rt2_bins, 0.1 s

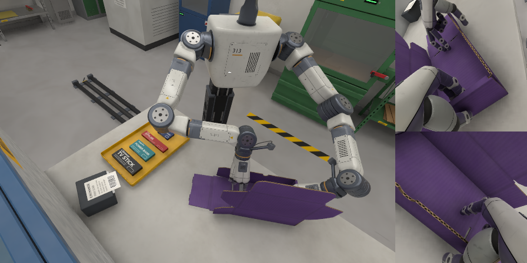R 506 -57 908, -20 5 -98, 96 -19 -20, 82, tips 20 14 124, 23 103 125, 8 118 122, -10 40 66, -21 39 60. L 627 134 926, 5 3 -100, 31 95 4, 7, tips 16 -34 124, 23 -56 123, 6 -56 123, -10 -43 53, -22 -42 51. Base. Camera 877 -350 1663, -65 15 -74, 15 99 8

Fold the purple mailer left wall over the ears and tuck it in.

0 128 128 128 128 128 128 44 128 128 128 128 128 128 128 128 128 128 128 128 128 128 128 128 128 128 128 128 128 255 128 130 128 128 128 128 128 127 128 128 128 128 128 128 128 128 128 128
